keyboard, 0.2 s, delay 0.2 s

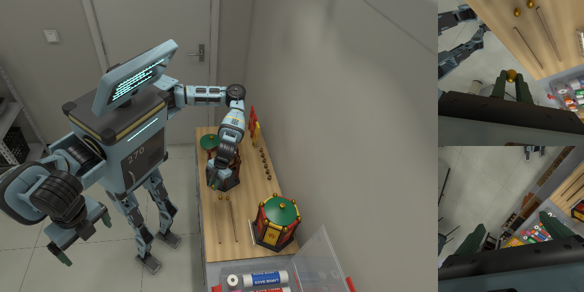R -297 681 316, 0 100 0, 55 0 83, 110. L 20 1067 775, -23 94 -24, 71 -1 -70, 19. Base. Camera 1273, 3 72 70, 100 -4 0

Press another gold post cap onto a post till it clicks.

L> a4 r13 w47 e7 x19
